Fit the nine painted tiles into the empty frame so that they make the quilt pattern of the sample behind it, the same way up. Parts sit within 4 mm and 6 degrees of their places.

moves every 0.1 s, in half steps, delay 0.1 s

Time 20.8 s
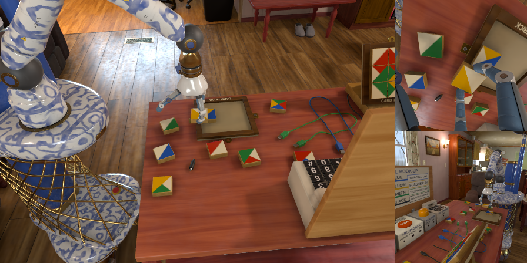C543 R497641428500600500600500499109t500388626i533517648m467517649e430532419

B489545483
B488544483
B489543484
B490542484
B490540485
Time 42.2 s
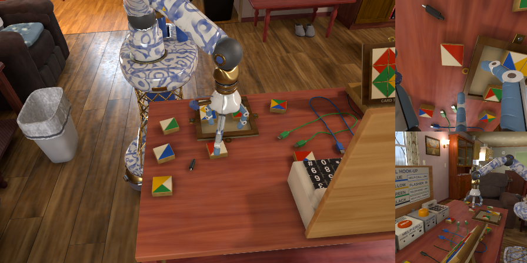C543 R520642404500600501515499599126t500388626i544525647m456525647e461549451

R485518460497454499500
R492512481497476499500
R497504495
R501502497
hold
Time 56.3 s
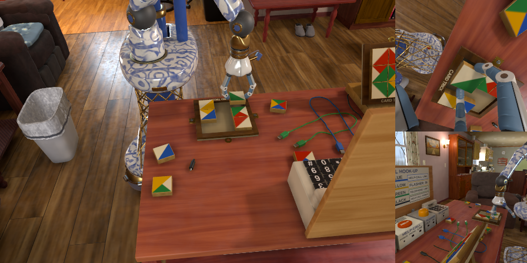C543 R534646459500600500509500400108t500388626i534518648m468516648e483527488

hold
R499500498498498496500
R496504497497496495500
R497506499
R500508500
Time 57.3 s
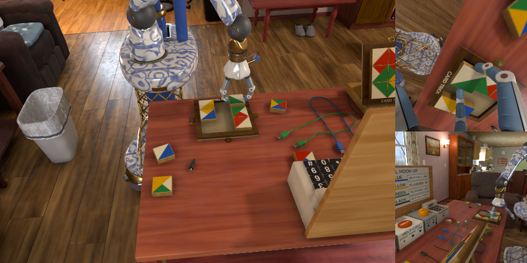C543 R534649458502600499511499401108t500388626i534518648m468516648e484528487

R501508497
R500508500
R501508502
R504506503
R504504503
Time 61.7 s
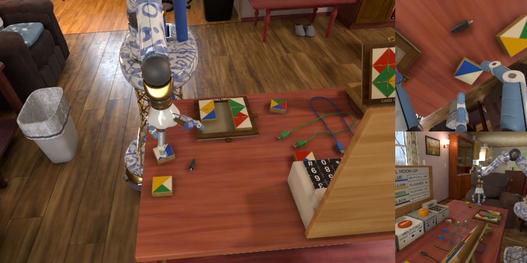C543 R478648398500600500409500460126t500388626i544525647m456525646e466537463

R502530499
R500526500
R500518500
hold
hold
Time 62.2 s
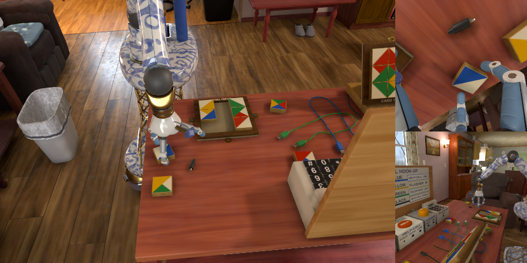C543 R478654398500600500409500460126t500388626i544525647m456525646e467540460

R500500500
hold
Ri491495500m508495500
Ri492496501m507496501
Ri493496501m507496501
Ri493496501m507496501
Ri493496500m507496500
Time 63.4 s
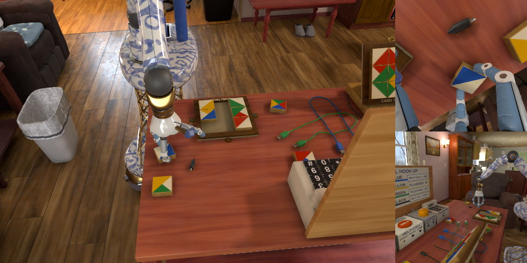C543 R478654398500600500409500460108t500388626i533516648m466517648e467540460

Ri492500499
hold
hold
R500486500
R500472500
R501450502
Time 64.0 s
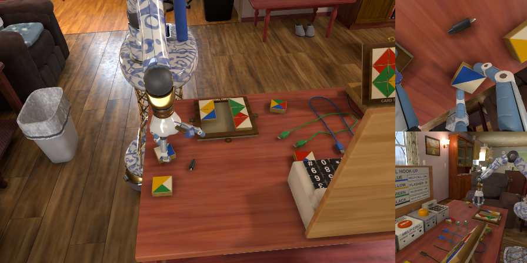C543 R478653398500600500409500459108t500388626i533517648m467517648e467540460

R504438503500496500500
R511450512500486500500
R524472523500472500500
R544488540500452500500
R559496554500434500500
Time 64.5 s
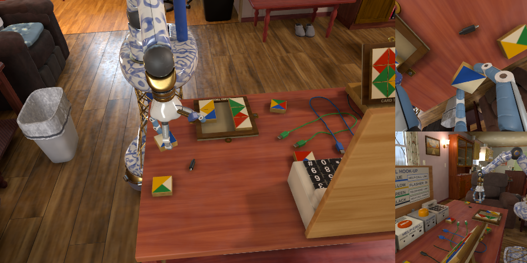C543 R481642401500600500414500450108t500388626i533517648m467517648e466534466

R567498564502426499500
R569500565502424499500
R569504565502424499500
R568508563500424500500
R561514558500432500500
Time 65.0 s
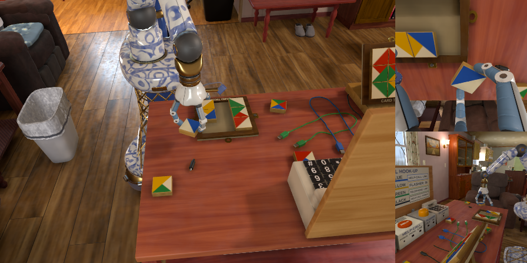C543 R498642417500600500464500407108t500388626i533517648m467517648e468529474

R552520549502442499500
R533516532502462499500
R518510516502482499500
R507504505500494500500
R503500501500498500500
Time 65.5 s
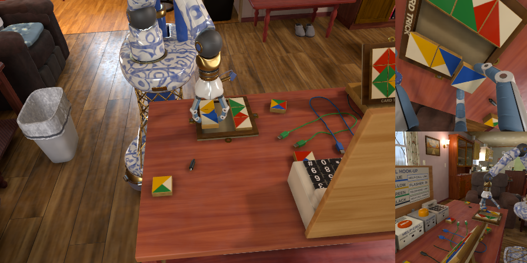C543 R510646428500600500508500400108t500388626i533517648m467517648e472529475

hold
hold
hold
R499502498
R498506496497502499500
R498508496
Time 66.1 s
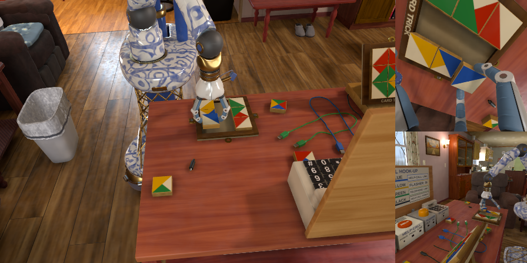C543 R510646428500600500509500400108t500388626i533517648m467517648e472529475

R500510500
R500510500
R498508501
R499508503
R498510505
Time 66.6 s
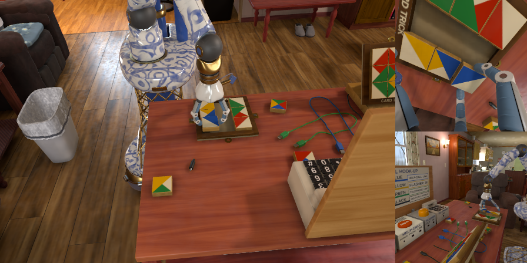C543 R510649428500600499508499400108t500388626i533517648m467517648e472530474

R500510504
R499508503
R497508499
R497506499
R497504499
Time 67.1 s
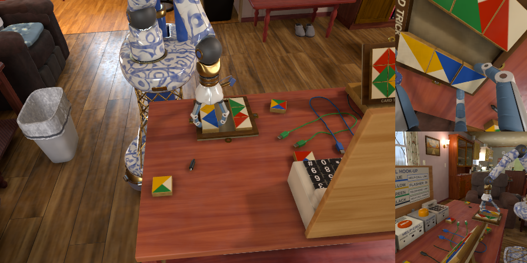C543 R510651428500600499508499400108t500388626i533517648m467517648e473531473

R497502499
hold
R498500501
hold
hold
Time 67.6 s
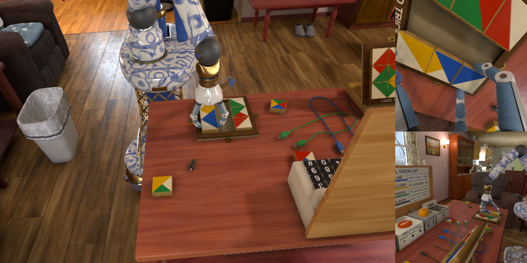C543 R509652428500600499508499400108t500388626i534517648m467517648e473531473

Ri508505500m494504500
Ri510506501m490506501
Ri510506501m490506501
Ri508505500m491505500
Ri504503498m496503498
Ri502503498
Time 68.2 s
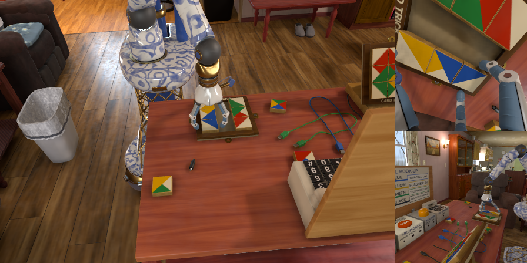C543 R509652428500600499508499400123t500388626i543523649m458523649e473531473

Ri500502498
Ri499501499
Rm500501500
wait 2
R500488500
R499474498
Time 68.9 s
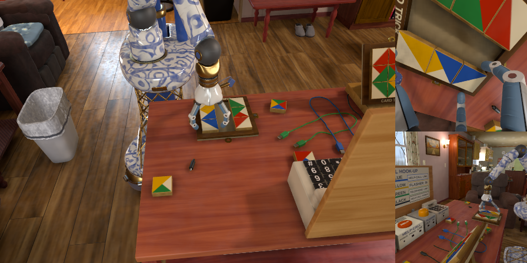C543 R509652428500600499508499400126t500388626i544526647m456525647e473531473

R493458488
R485448472501500502500
R468462445503500501500
R453482418
R442496402
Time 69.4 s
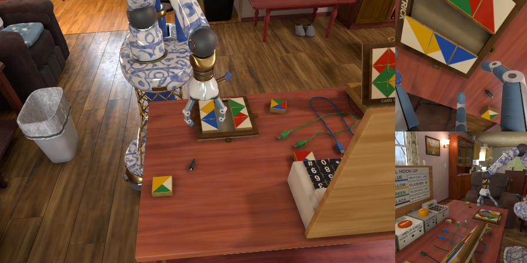C543 R506642422500600499508499400126t500388626i544526647m456525647e469529474

R437500397
R436500394
R437502393
R438506395
R439510396
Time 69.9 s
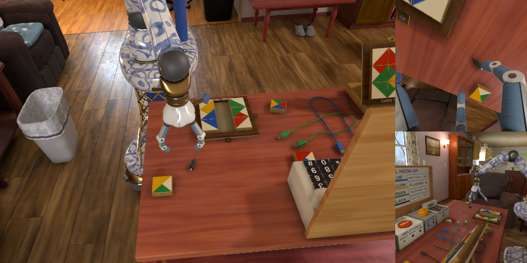C543 R487641391500600501508501400126t500388626i544526647m456525647e463539459

R444518405
R454522420
R471518447
R486512474
R495504491
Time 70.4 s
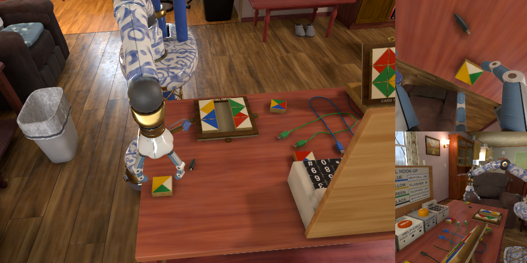C543 R475646371500600501508501400126t500388626i544526647m456525647e458556446

hold
hold
R500500500
R500502500
R500512500
R503522501
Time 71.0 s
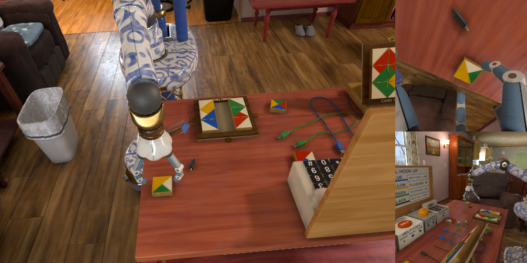C543 R475647370500600500508500400126t500388626i544526647m456525647e458558445

R503528501
R501530502
R498526501500502500500
R500518500
R500508500500500500500
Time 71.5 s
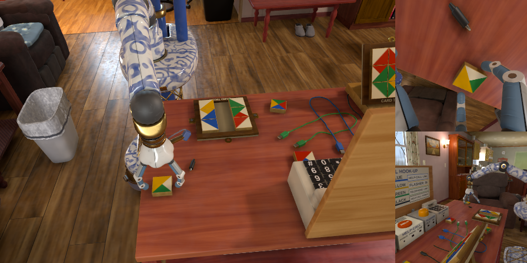C543 R475654370500600500507500400126t500388626i544526647m456525647e458561444

hold
hold
hold
Ri491495500m509495500
Ri492495500m508495500
Ri492495500m508495500
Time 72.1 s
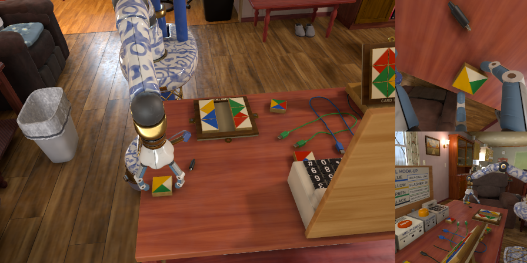C543 R475654370500600500507500400121t500388626i541524647m459524647e458561444

Ri493496500m507496500
Ri493496500m507496500
Ri493496500m507496500
Ri493496500m507497500
Ri492497500m508497500
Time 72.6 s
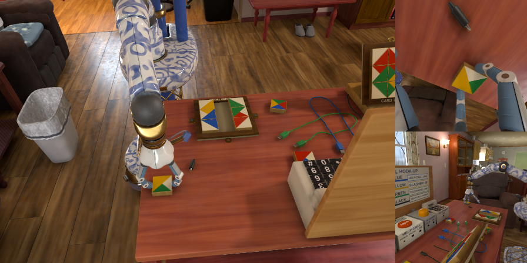C543 R475654370500600500507500400109t500388626i534518648m466518648e458561444

Rm508498499
Ri492499499
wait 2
R500488500
R500472500
R500450500
R503438505500498500500
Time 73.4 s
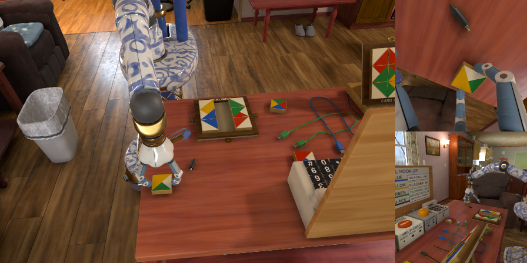C543 R475651370500600500507500400109t500388626i533517648m467517648e458560444

R511450519500488500500
R519472540502478499500
R534488566502464499500
R545496587500452500500
R550498600500446500500
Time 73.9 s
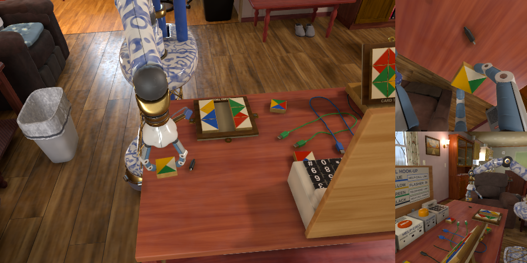C543 R480641379500600500523500403109t500388626i533517648m467517648e458548451

R552498604502444499500
R555498605503442501500e500454546
R555498605503442501500
R552498604502442499500
R553498606502442499500
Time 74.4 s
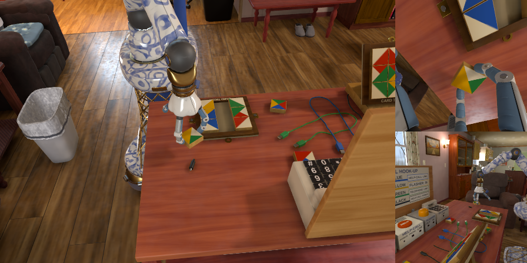C543 R494641406500600499569500428109t500388626i533517648m467517648e459534464

R553500606503442501500
R554500603503442501500
R554502603502444499500
R554508603502444499500
R548514592502450499500
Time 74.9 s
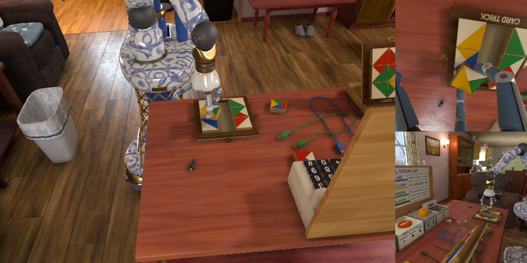C543 R508642435500600499597500475109t500388626i533517648m467517648e462526476

R539520577502458499500
R525516550502472499500
R514510526500484500500
hold
R501500502
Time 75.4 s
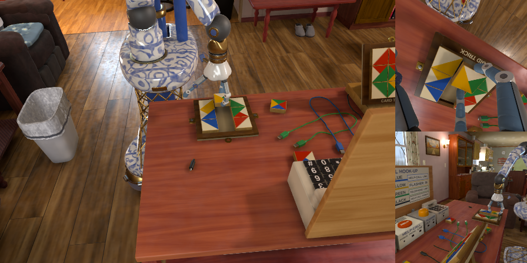C543 R517646452500600499600500508109t500388626i533517648m467517648e466525479

hold
R500500500502500499500
R500500500
hold
hold
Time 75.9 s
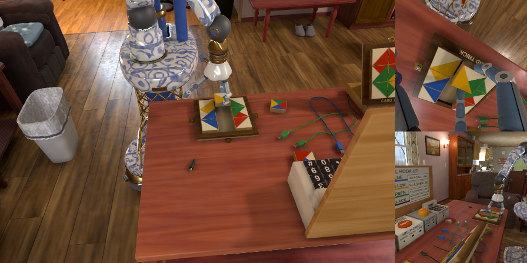C543 R517646452500600500600500509109t500388626i533517648m467517648e466525478

R497502499500500496500
R497504499500500488500
R497506499
R498510501
R500508500
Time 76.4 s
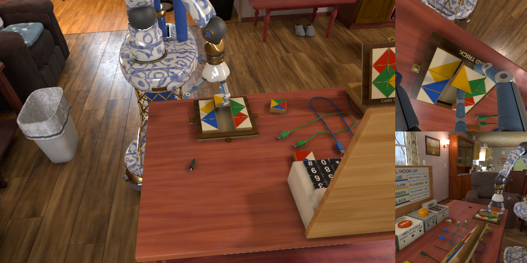C543 R517647452505600500599495509109t500388626i533517648m467517648e464525478

R497504499
hold
hold
R500500500499500503500
R500502500499500507500
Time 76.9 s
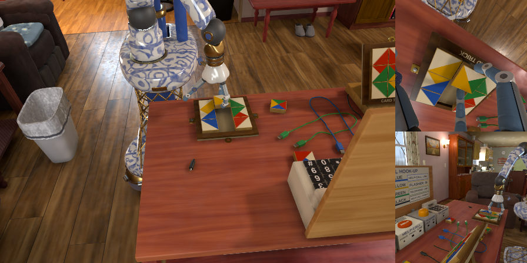C543 R517648452505600500599495509109t500388626i533517648m467517648e465526477

R502506499499500507500
R504508498498500505500
R501508497
R500508500499500503500
R500508500
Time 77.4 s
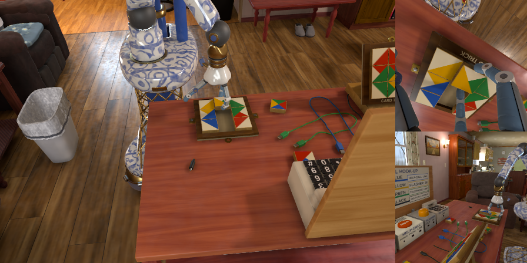C543 R517650452500600500600500509109t500388626i533517648m467517648e468527477

R501508502
R499506503
R497504504
R499502503
hold
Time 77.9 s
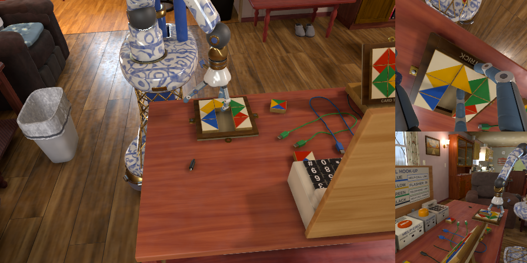C543 R517652452500600499600500509109t500388626i533517648m467517648e469528476

hold
Ri498500500m502500500
Ri509505501m491505501
Ri510506501m490506501
Ri510506501m490506501
Ri506504499m494504499
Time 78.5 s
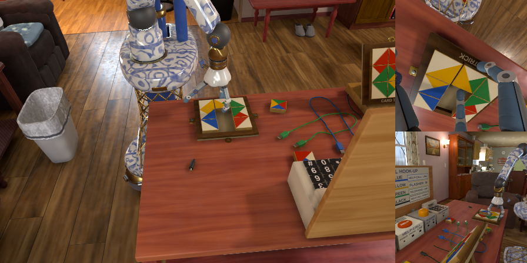C543 R517652452500600499600500509120t500388626i540522649m459521649e469528476

hold
Ri502502498m500501498
Ri500501499
Ri499501499m501501499
Ri499500499m500501499
hold
Ri500500499
hold
R500498500
R500482500
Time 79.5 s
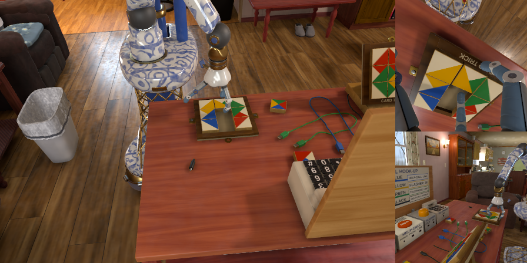C543 R517652452500600499600500509125t500388626i543525647m456525647e469528476

R500464500
R498452501
R500448500
R500464500
hold
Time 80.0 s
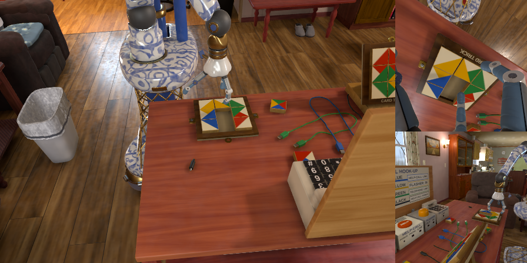C543 R517641453500600499600500509125t500388626i544525647m456525647e465524481

hold
hold
hold
B500504500
B501511500
B501520500
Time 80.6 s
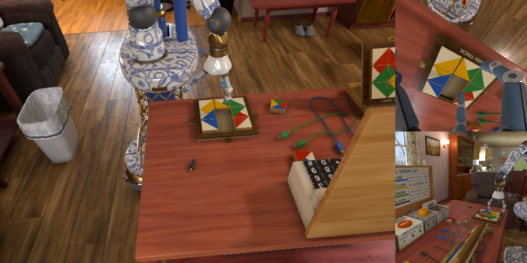C543 R517641453500600499600500509125t500388626i544525647m456525647e465523482

B501528500
B502534500
B502540500
B502544500
B502548500
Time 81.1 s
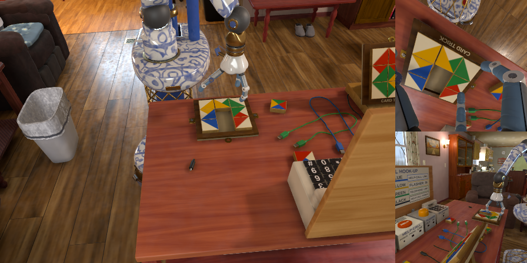C543 R533641453500600499600500509125t500388626i544525647m456525647e481523483

B503550500
B503550500
B503549500
B502547500
B502543500
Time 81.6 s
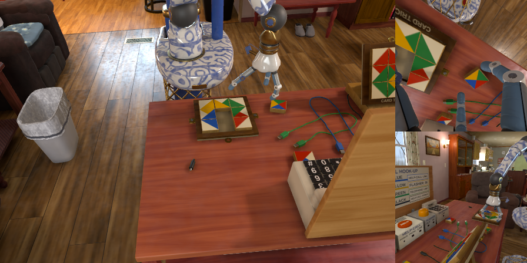C543 R559641455500600499600500509125t500388626i544525647m456525647e507523484

B502539500
B502532500
B501525500
B501518500
B500510500
